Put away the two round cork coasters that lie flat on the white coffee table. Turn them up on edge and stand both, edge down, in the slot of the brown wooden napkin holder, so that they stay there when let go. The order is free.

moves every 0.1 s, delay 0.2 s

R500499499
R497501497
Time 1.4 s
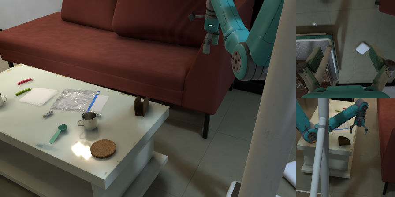C532 R566612522500600500549500587096

R492505493
R483510485501500501500
R473517478501500502500
R467522474501500502500
R464523472501500502500
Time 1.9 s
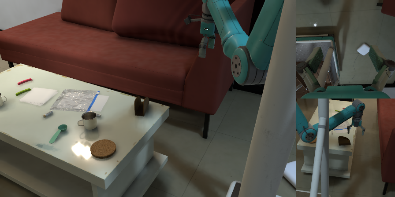C532 R558617516499600501549500587096

R463523471502500503500
R464524471
R464524471501501503500
R463523471501501503500
R463523471501500503500
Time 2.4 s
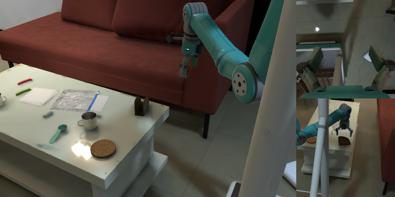C532 R538631500495600503550500587096

R464524472501500503500
R464524472502500503500
R464524471502500503500
R463523471501500503500
R463524471501500503500
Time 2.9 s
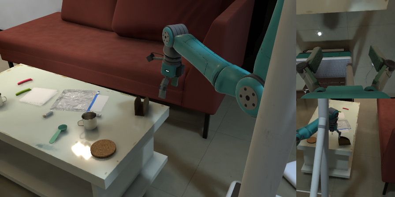C532 R517645484492599506550499587096

R463524472501500503500
R464523472501500503500
R464523472501500503500
R463524471501500503500
R463523472501500503500
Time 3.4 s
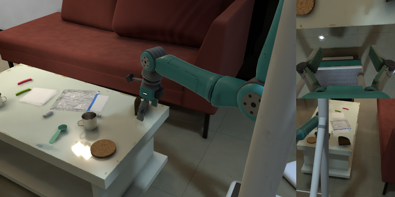C532 R496659468488599508550499587096

R463523472501500503500
R464523473501500504500
R466522474
R472517479501500502500
R480510486501500502500
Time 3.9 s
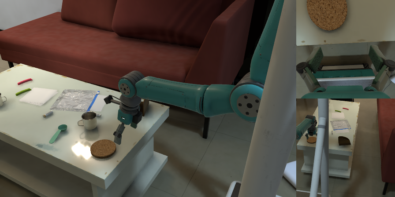C532 R476673453484598510550499586096

R489505492500500502500
hold
hold
hold
hold
hold
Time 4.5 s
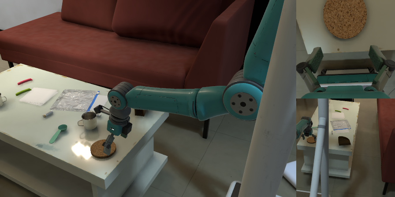C532 R470676448482598511550500586096

hold
R501498500
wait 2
R499499501500500501474
R491500505501500502500
R482502511503500505500
R472504517505500508500
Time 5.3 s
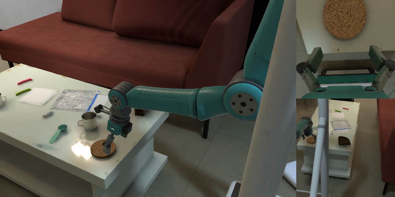C532 R469676450481597511551500586096

R464505522506500510500
R463506523505500509500
R466508521504500507500
R475511516503500505500
R484513510
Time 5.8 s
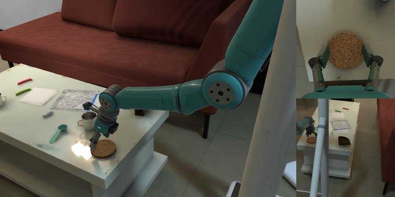C532 R450680461467592519550500586070

R493512504
R498508501
R504503498
R508500495
R515499491
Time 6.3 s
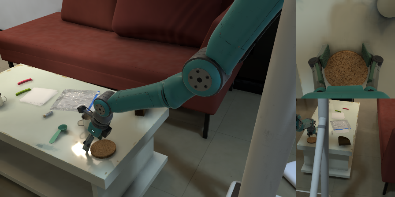C532 R446686463465591520550500586070

R520498488
R524500486
R524500486
R524500486
R522499487
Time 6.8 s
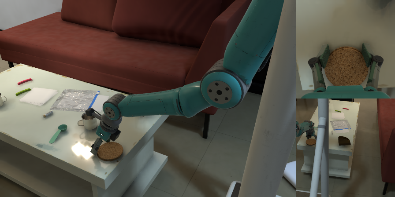C532 R457686457465591520550500586070

R517499490
R511499493
R505494497502497501500
R502488499505494502490
R502484499507491503472
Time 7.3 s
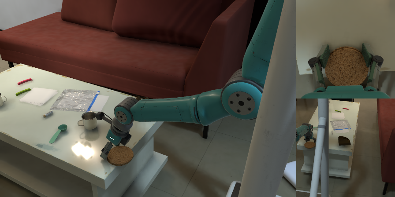C532 R465685452464591521549499587070

R504483497509488503500
R507485496511487503500
R510487494512487504500
R512491493512487504500
R513495492512487504500
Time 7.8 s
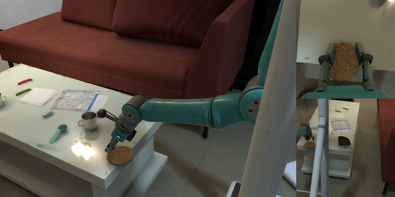C532 R468677450454584528529485594042

R514498492513488503500
R516499491513488503500
R517498490514488503500
R517497490514489503500
R517496490514489502500
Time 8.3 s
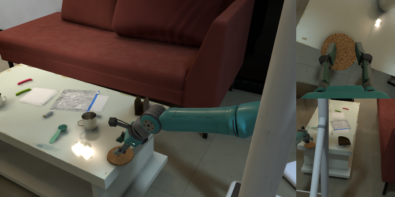C532 R476676446442574535508463592042

R517497490514489502500
R515500491515490502500
R513503493515490502500
R513505492515490502500
R513504493516491502500
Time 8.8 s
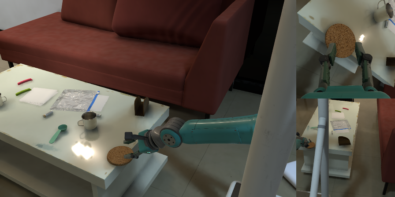C532 R484676441432561540491439578042

R514504492516492501500
R513504492516492501500
R510507494516492501500
R506510497516493501500
R501513500517494501500
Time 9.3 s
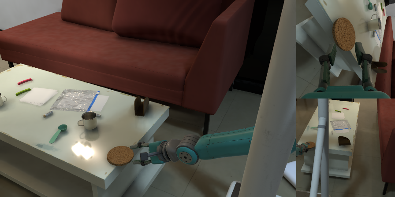C532 R491679437423546545482418554042

R498514501517494500500
R498512501517495500500
R499510501516495500500
R500507500513496500500
R501504500509498500500
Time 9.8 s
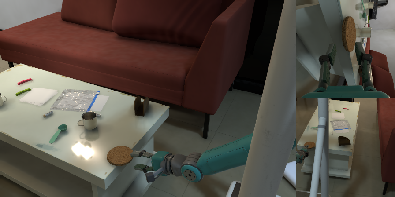C532 R491686437418530548478405522042

R501502500505499500500
hold
hold
hold
R496499502
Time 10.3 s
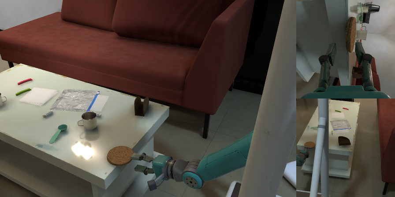C532 R491688437417526549478403513042

R492499505
R487500508
R485500510
R486496509
R491493506500500500460
R495489503500500500460
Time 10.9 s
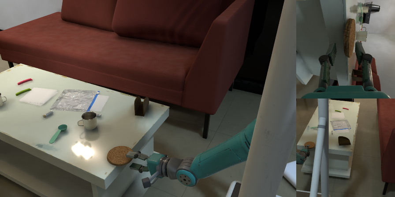C532 R484688441417526549478403513042

R499487501500500500460
R501489499500500500462
R501492499
R501495500
R501495500
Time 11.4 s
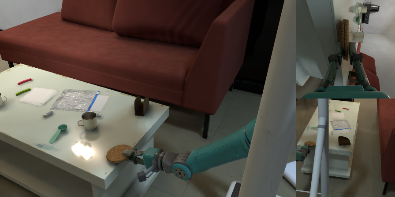C532 R483683442417526549477403513011

R501489500
R500482500
R500480500
R501483499
R500490499
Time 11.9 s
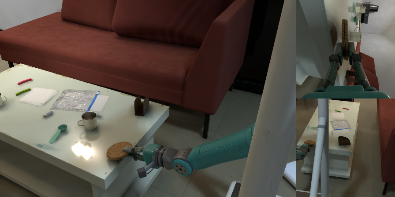C532 R483677442417526549477404513011

R500496500
hold
hold
hold
hold
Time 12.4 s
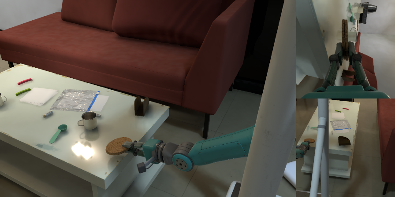C532 R483674442417526549478403513011

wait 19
R498495506500501498500
R494490514500501495500
R489484524500502491500
R487480533500503487500
R488478537499503486500
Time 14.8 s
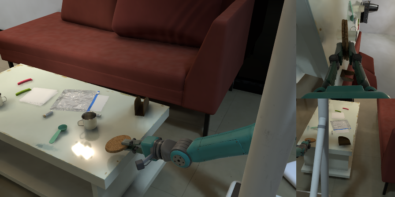C532 R481671447419531550472405513011

R490479537498502486500
R492478539498502486500
R494477543497501484500
R496476546496501483500
R498477547496501483500
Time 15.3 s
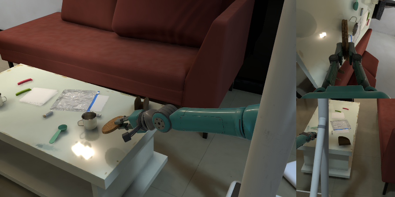C532 R474660467432552552448416517011

R501479547495500482500
R505480547493499482500
R509482545492498483500
R512484543492498483500
R516486542491497484500
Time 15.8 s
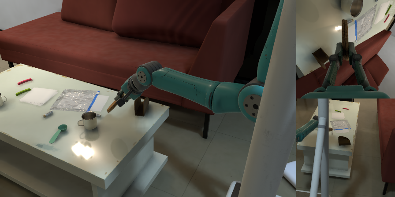C532 R474648493453576544424439523011

R519489541489496485500
R523492538488495486500
R526494535488495486500
R528496532487495488500
R529497529487494490500
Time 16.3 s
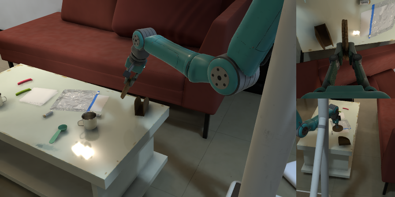C532 R484643515474594524409468525011

R526498522489495492500
R519499514492497494500
R511499507496498497500
R505498502499499499500
hold
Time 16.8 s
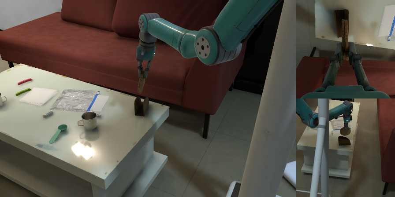C532 R497643528488599503403487521011

hold
hold
R500499500
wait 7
R500504498
R500511496
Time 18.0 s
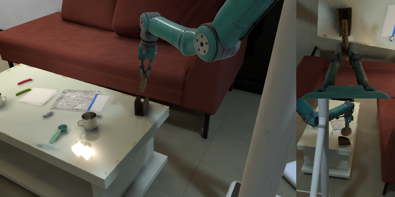C532 R498643528488599503403488521011

R499520496
R499527496
R500529498
R501528499
R500523500
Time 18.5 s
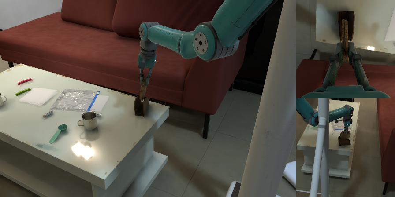C532 R497655527488599502403488521011

R500517499
R501510499
R501504500
R500501500500499500500
hold
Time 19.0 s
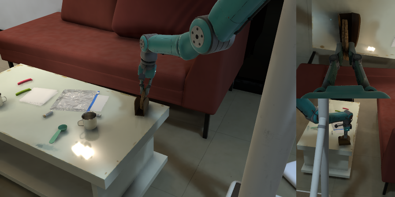C532 R497664527488599503403488521011

hold
R501499499
hold
hold
R500499499500500500521
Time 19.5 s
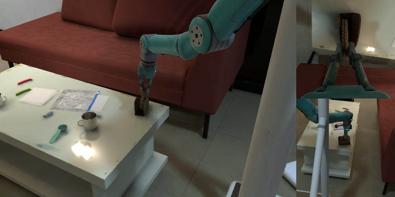C532 R497664527488599502403488520011

hold
hold
hold
hold
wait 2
R501495500
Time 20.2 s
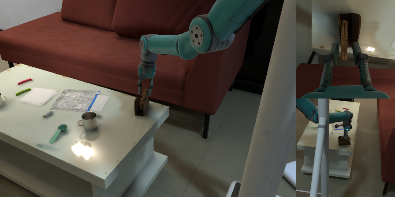C532 R497665527488599502403488520032

R502490499
R502484499
R502478499500500500540
R502471499500500500540
R503467499500500500540
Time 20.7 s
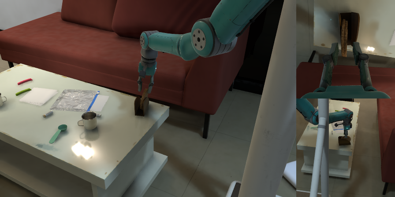C532 R498658527488599503403488520032

R503464499500500500540
R503463499500500500540
R503469499499500500540
R502479499499500500526
R501488500
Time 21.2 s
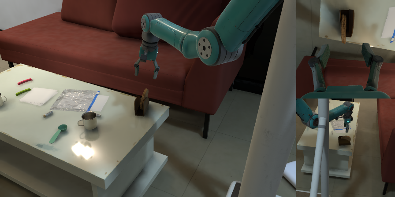C532 R499640526488599503403488520072

hold
hold
hold
hold
hold
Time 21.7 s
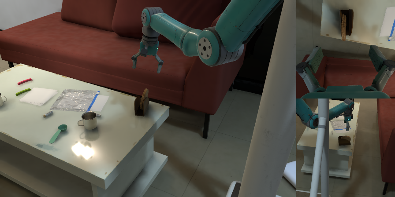C532 R499637526488599502403488520096

hold
R500498499
hold
hold
hold
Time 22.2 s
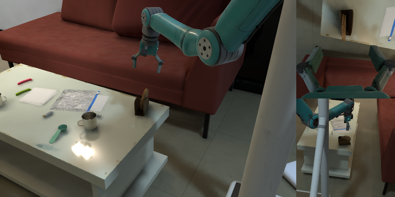C532 R499637526488599502403488520096

hold
hold
hold
hold
hold
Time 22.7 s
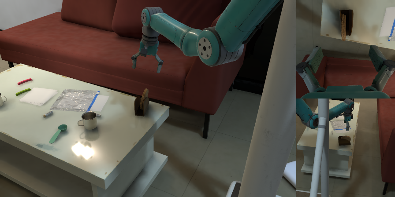C532 R499637526488599502403488520096

done
